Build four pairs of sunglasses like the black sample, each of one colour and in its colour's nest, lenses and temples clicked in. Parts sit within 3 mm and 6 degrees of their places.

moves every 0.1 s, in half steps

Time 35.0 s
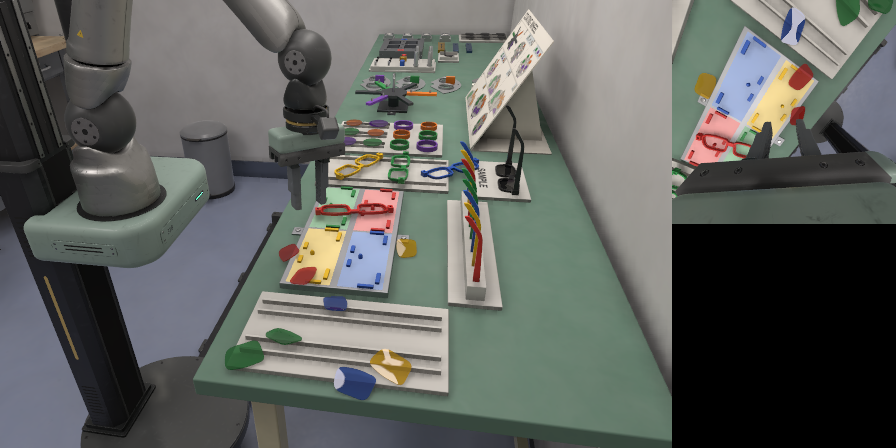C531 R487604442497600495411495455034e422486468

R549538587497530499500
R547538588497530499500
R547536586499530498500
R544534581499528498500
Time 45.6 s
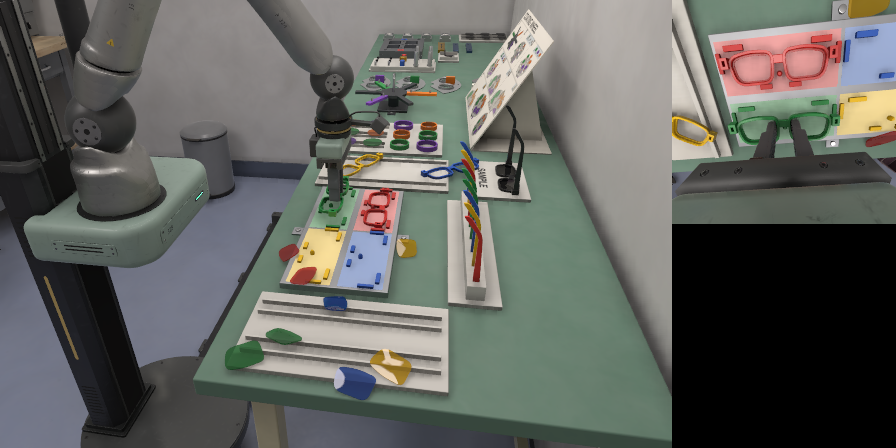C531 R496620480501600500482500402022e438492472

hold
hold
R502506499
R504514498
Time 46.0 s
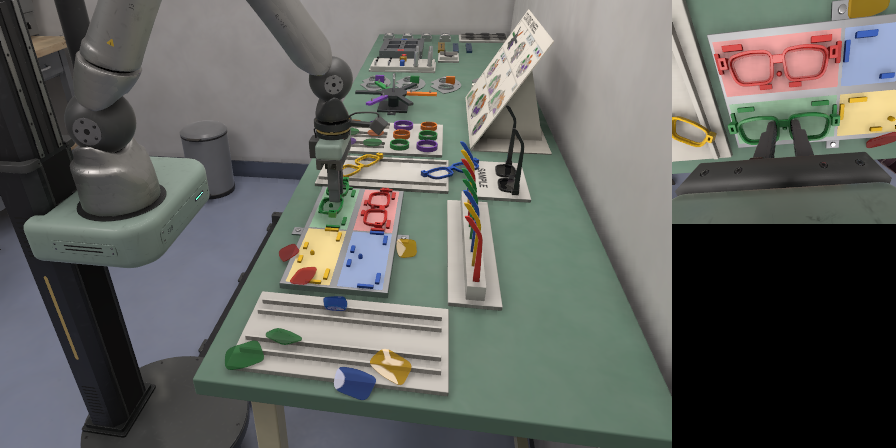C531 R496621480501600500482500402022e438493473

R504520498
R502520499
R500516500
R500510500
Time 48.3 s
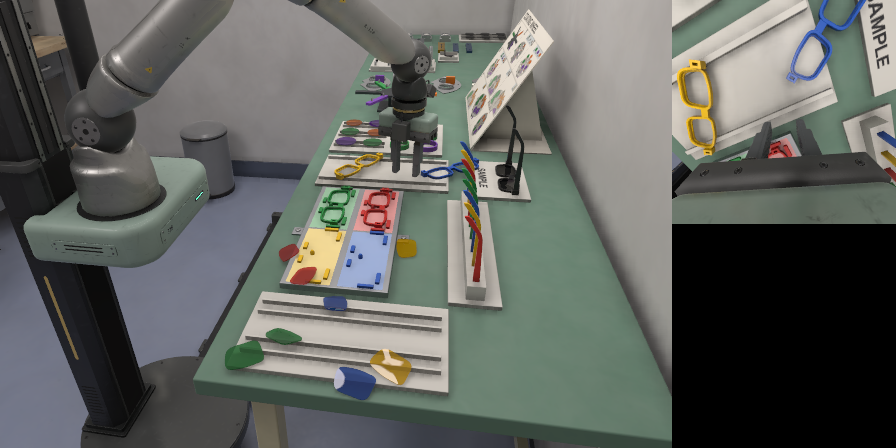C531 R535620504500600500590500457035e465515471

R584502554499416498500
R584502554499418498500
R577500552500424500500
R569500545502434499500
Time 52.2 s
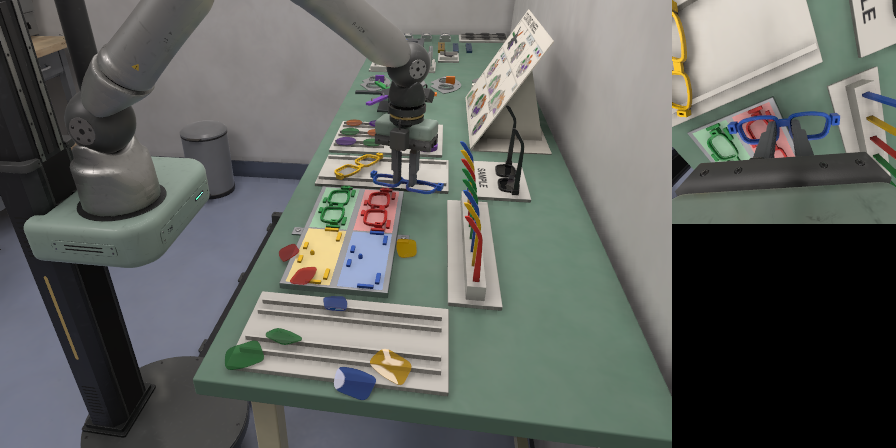C531 R529617483501600500585499448022e458508462

R446500408499566503500e457466474
R451500404500568500500
R458500400500570500500
R463500400500570500500
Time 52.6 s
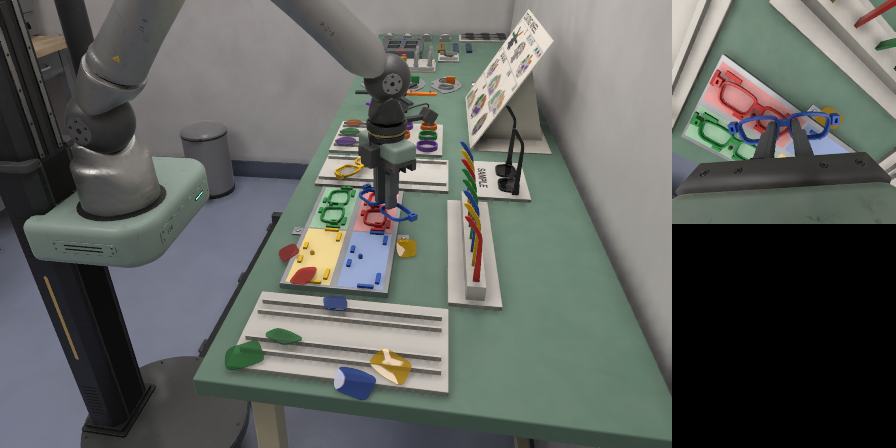C531 R518617462501600500546499411022e449501457

R466502399500570500500
R471500399500570500500
R474504406500566500500
R477508416500556500500
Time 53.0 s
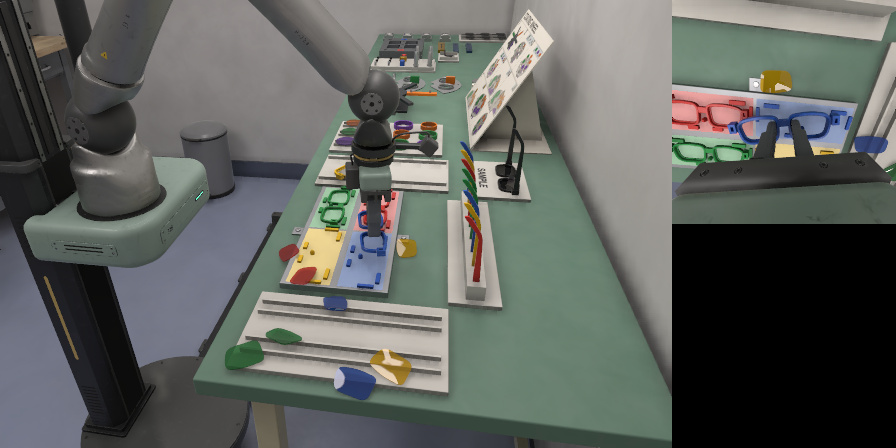C531 R511618440501600500496500400022e444499453

R483514444500538500500
R493518470500520500500
R497512488498508501500
hold
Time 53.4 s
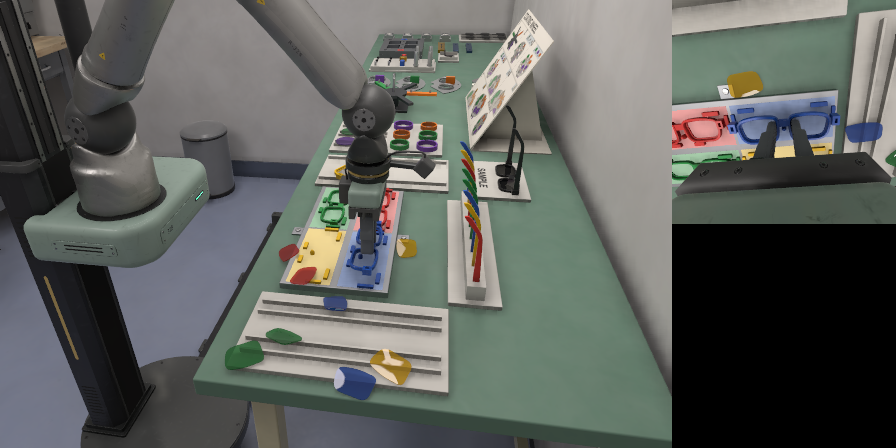C531 R510620434501600499482499402022e445500451

hold
hold
R501508502
R499514503
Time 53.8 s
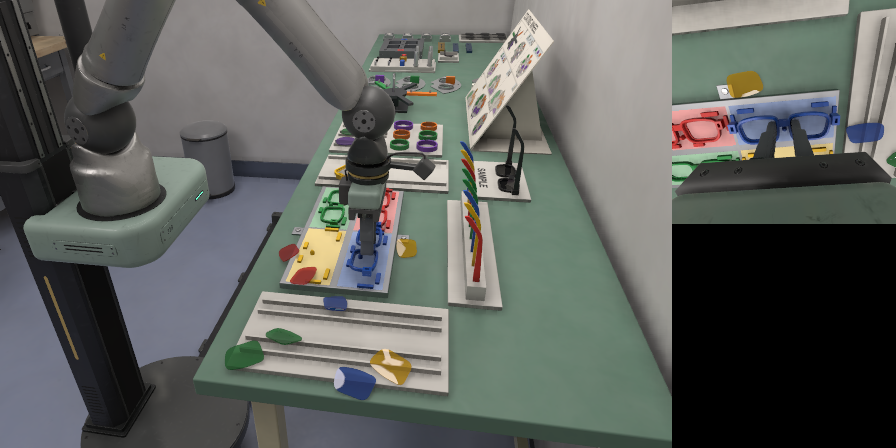C531 R510622434500600499482499402022e445500451

R498518501
R500518500
R501516502
R501512502
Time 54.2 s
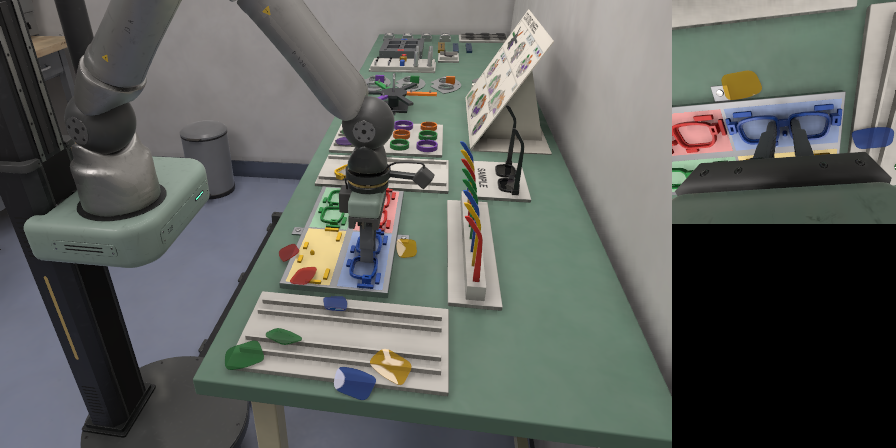C531 R509625434500600499482499402022e447502450

hold
R500502500502500499510
hold
hold
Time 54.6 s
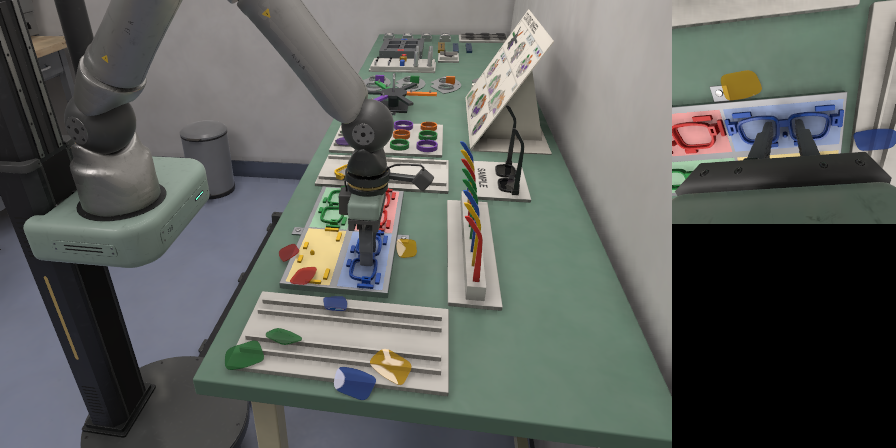C531 R510626434501600500482500402032e448502450

hold
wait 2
R499488498
R497476497
R478466490500504504500
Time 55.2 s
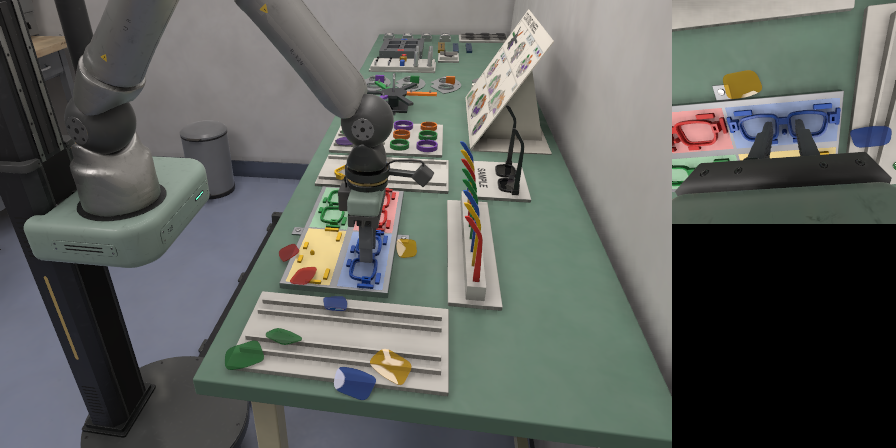C531 R509623434501600500482500402032e446501450

R455466479501508511526
R430476468500512515500
R415488460500516520500
R413496461500516520500
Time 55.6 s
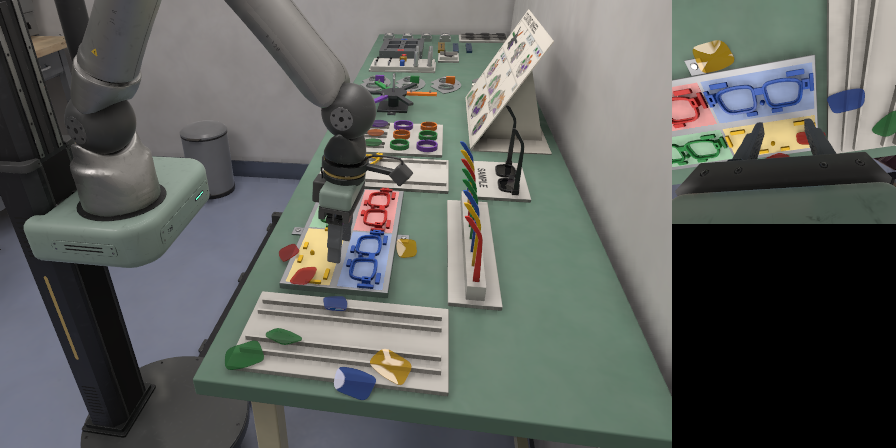C531 R495618427490599500473498404058e439497450

R425500466499512518500
R447500476499508512500
R469500486499506507500
R486500493
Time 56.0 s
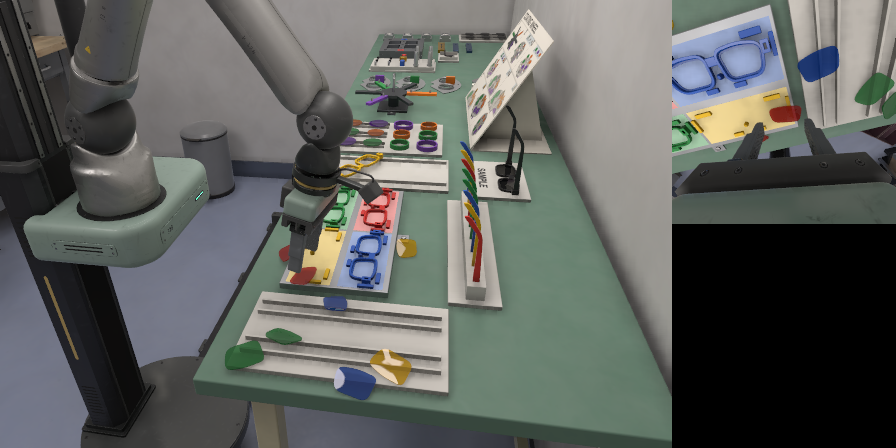C531 R482618422481598501466495406058e437496449

hold
hold
hold
R498510501
R496520500
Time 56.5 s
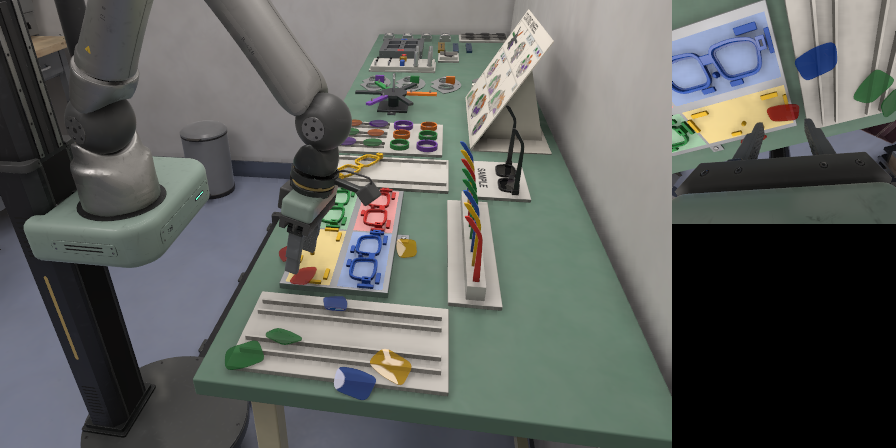C531 R482618422480598501466494406058e437496449

R496526500
R496526500
R496520500
R496512500
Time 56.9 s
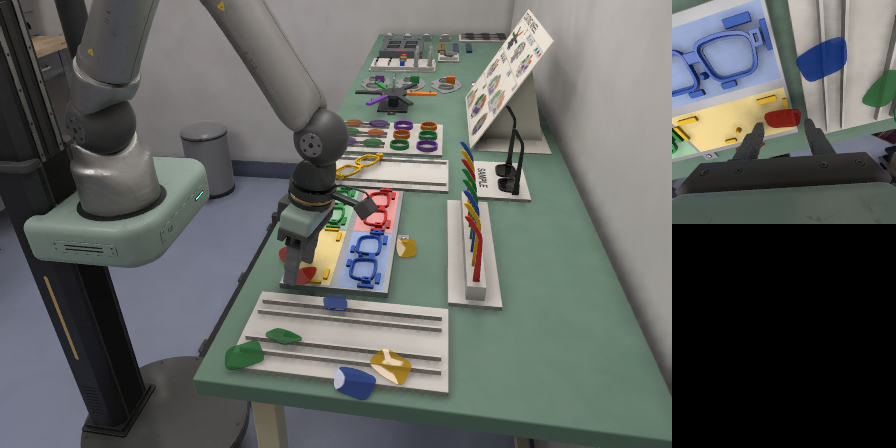C531 R481624422480598501466494406058e439498447

hold
hold
hold
R501500502501500497489
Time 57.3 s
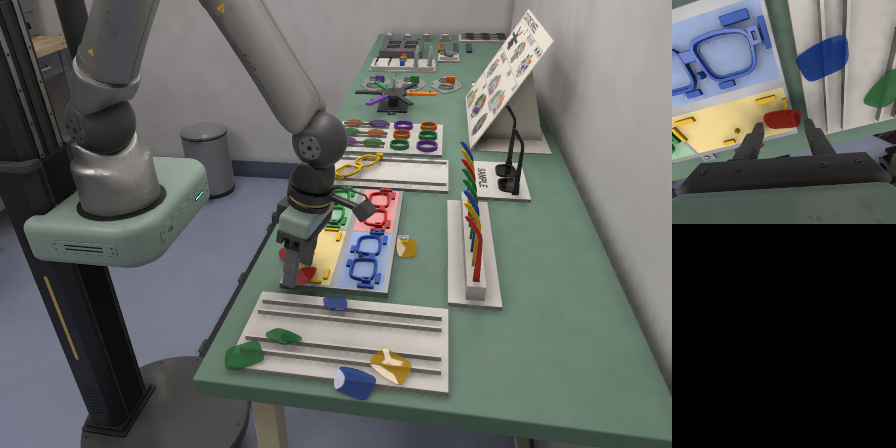C531 R480624422481598501466494406053e439498447

hold
R500500500500500500500
hold
hold
hold
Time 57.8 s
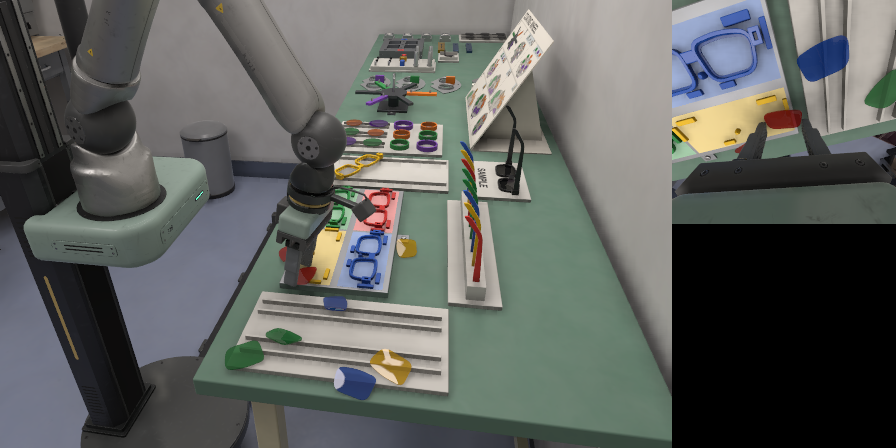C531 R480624422481598501466495406049e439498447

R501488502
R503474507
R517470532502498504500
R531476558503496505500
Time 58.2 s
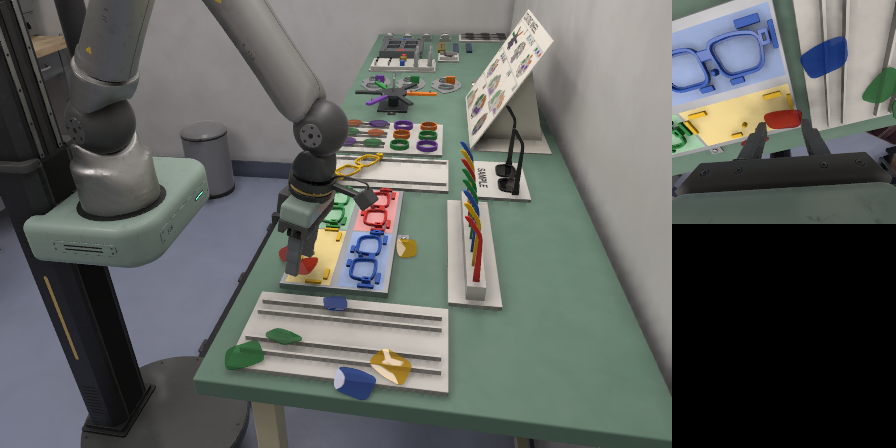C531 R482620425480598502467495406049e438496450

R543486579503494505500
R549494592503492507500
R553500596504492509500
R552500597506492508500
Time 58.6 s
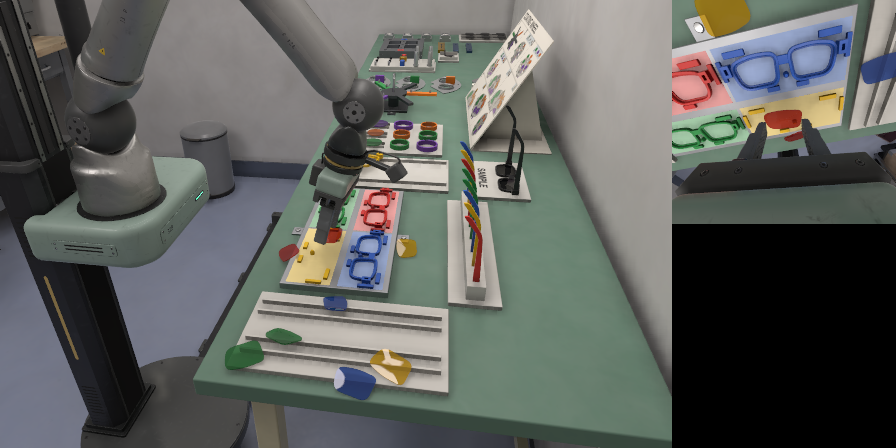C531 R491618442475597503472495404049e444498456

R552500597505492506500
R553500596505492506500
R552500597506494508500e543532522
R550500594505494506500e543534522
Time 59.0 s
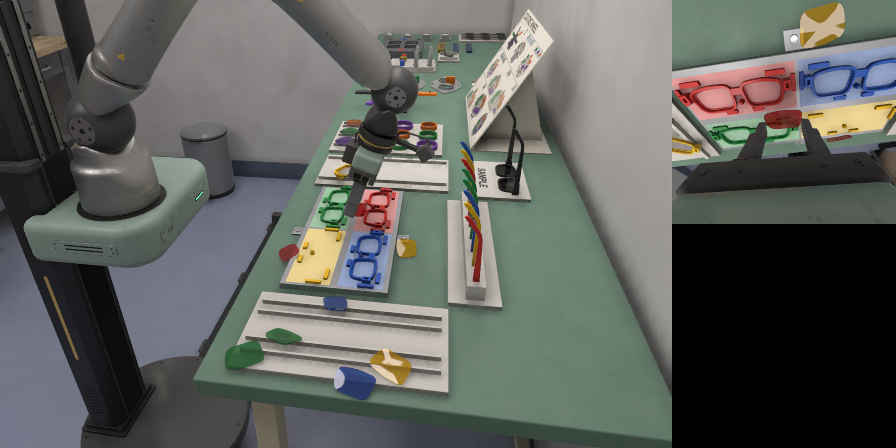C531 R503618463469595505478498403049e454504462

R547500588505494506500
R542500582505494506500
R531500558
R519498535503498501500
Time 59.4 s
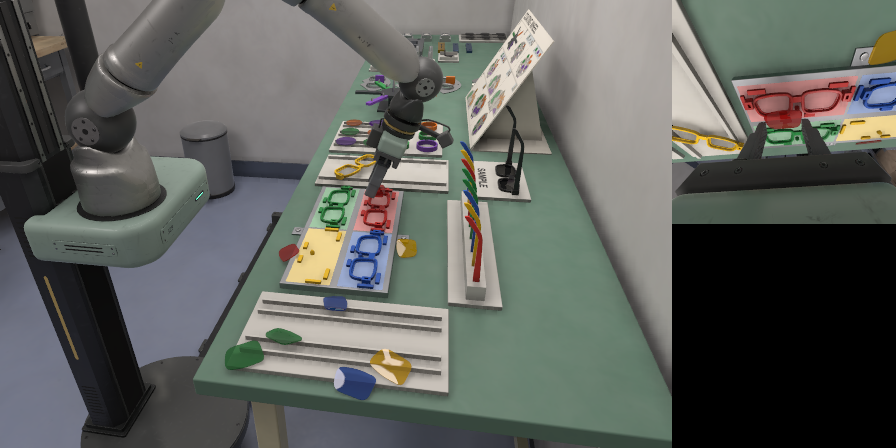C531 R514618483464593506482500402049e462511468

R509498515503498501500
hold
hold
hold
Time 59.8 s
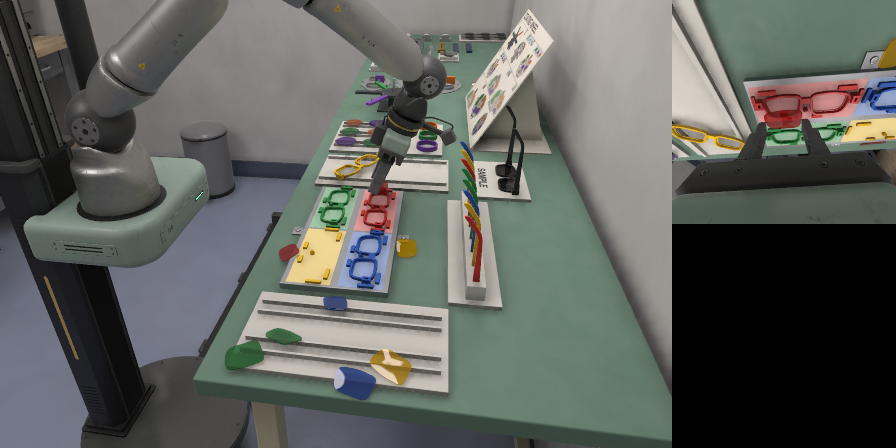C531 R515618485464593507483501401049e463512468

R504508500
R506518499
R502522499
R498520501
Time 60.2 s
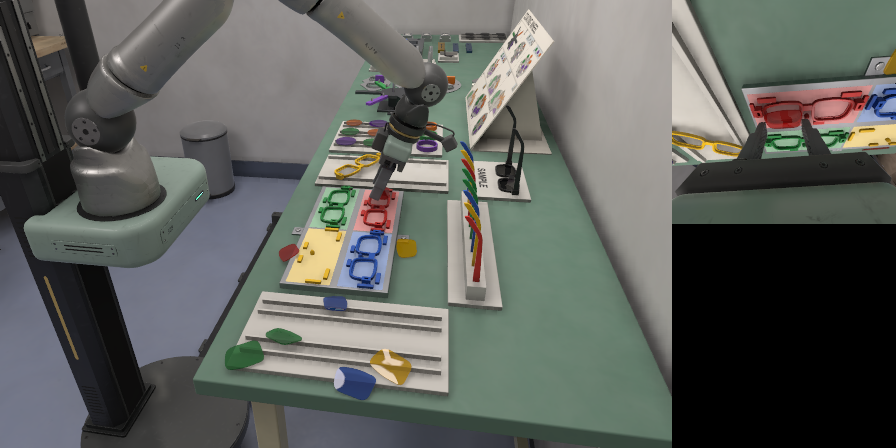C531 R516621485464593507483501401049e464514468

R498516501
R498512501
hold
R500502500500500500505
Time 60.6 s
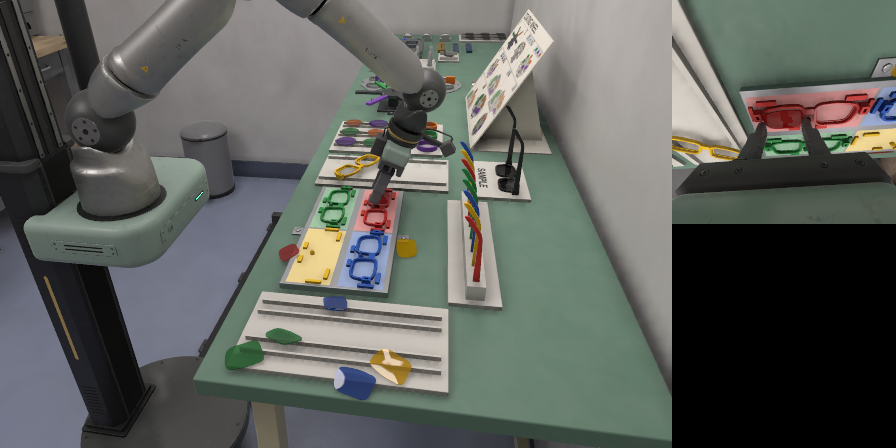C531 R515623485464593507483501401049e465515468

hold
hold
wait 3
R500496500
R500494500499500498500
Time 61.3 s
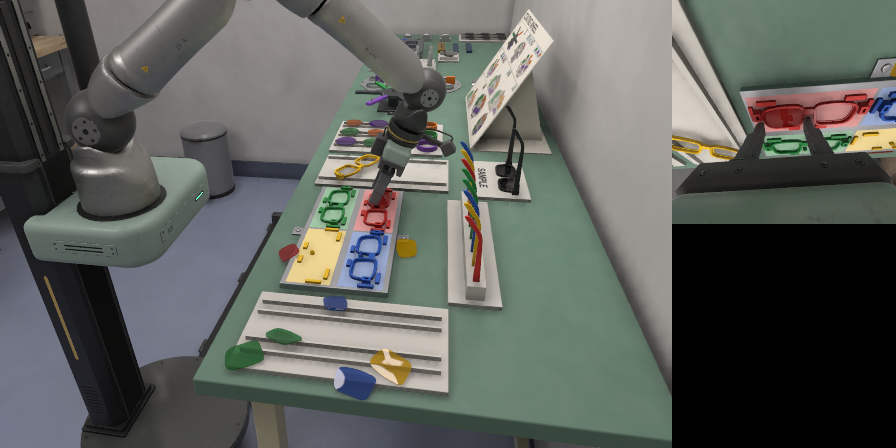C531 R516623485464593507483501401054e465515468

R502498499498500490500
R504502498495500480500
R506502499493500466500
R510504498492500455464
